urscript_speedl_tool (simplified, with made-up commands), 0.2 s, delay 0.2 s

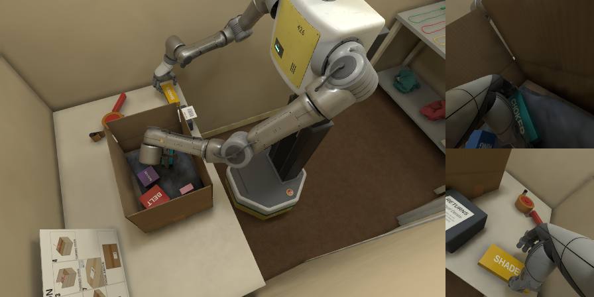R -268 1015 947, 12 99 5, -90 13 -43, 63, tips 12 11 134, 25 91 136, 6 90 135, -11 91 131. L -223 1046 559, 9 100 1, 4 1 -100, 104, tips 9 12 131, 25 -109 135, 7 -108 135, -11 -109 132. Base. Camera 1886, 2 87 49, 100 -2 0

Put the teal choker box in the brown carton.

right: speedl(in_tool([0.000, 0.000, 0.000, 0.00, 0.00, 0.00]), a=5)
right: rq_move(69)
right: set_thumb([-0.005, -0.026, 0.000])
right: set_index([0.000, 0.031, 0.000])
right: set_middle([0.000, 0.027, 0.000])
right: set_ring([0.000, 0.027, 0.000])
left: speedl(in_tool([0.001, -0.001, -0.001, 0.00, 0.00, 0.00]), a=5)
left: rq_move(0)
left: set_thumb([0.010, 0.040, -0.005])
left: set_index([0.000, -0.028, -0.010])
left: set_middle([0.005, -0.041, -0.005])
left: set_ring([0.000, -0.020, -0.004])
set_base([0.000, 0.000, 0.00])
